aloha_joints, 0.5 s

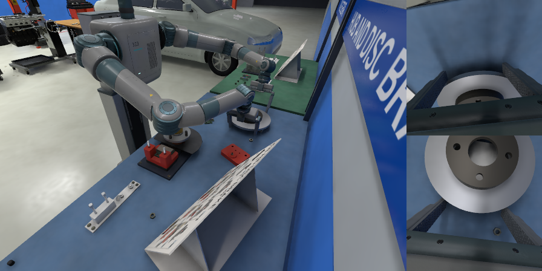R joints 70 12 -78 79 -100 73 -28, 652 91 25, -1 38 -92, 100 1 0, 128. L joints 69 52 -76 84 -83 75 -62, 652 313 26, 0 -38 -93, 100 0 0, 128. Torso joints 681. Base. Camera 838 -722 607, -36 70 -62, 88 48 2
[1.204, 0.899, -1.325, 1.465, -1.450, 1.308, -1.088, 1.00, 1.223, 0.213, -1.357, 1.373, -1.750, 1.278, -0.485, 1.00, 0.681, 0.000, 0.000, 0.000]

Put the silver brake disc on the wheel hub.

[1.202, 0.887, -1.320, 1.478, -1.439, 1.294, -1.069, 1.00, 1.222, 0.194, -1.354, 1.368, -1.752, 1.260, -0.475, 1.00, 0.681, 0.000, 0.000, 0.000]
